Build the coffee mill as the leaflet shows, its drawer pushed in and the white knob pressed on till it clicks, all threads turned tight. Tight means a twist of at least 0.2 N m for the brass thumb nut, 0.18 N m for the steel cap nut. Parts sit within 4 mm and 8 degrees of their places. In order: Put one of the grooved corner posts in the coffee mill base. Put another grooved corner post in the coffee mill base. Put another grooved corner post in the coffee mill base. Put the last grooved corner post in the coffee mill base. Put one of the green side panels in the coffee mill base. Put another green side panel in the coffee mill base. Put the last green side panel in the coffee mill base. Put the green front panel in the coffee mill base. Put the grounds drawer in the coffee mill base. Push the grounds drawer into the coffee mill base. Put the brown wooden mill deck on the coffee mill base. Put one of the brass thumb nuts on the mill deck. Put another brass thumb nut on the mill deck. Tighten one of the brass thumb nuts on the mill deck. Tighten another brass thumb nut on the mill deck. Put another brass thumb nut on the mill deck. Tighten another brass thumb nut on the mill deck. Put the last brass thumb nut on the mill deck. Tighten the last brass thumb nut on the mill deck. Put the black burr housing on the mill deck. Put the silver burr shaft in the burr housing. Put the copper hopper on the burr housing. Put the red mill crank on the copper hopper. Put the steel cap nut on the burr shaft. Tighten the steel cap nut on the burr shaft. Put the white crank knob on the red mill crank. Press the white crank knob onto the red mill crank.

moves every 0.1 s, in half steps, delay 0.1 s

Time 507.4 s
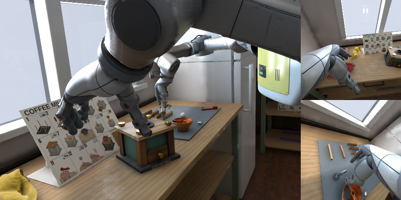C513 R509577571500600500472500596035t513515634i516586636m507547580r489544571e572513612 L483530356508586551594510468104t509510633i525388635m506387635r489387631e585517310

hold
hold
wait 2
R502510499500502500500t501505500i500496500
R504522499t501508500i500493500
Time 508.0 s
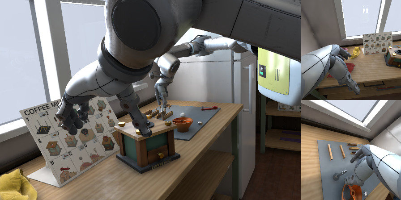C513 R509577571500600500472500596035t513515634i516586636m507547580r489544571e572513612 L483530356508586551594510468104t509510633i525388635m506387635r489387631e585517310

R503534501500504500500t502510500i500490500
R503540501500504500500t502510501i500490500
R503536501500504500500t501507500i500494500
R503526501t500502500i499495500
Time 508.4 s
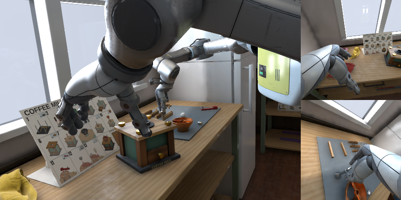C513 R509585571500600500475500597018t515527634i517575636m507547580r489544571e571517611 L483530356508586551594510468104t509510633i525388635m506387635r489387631e585517310

R503514501i500498500
Rt501506499i501492498m500500499r500500499
Rt500502500i500499500m500501500r500500501
Rr500500501
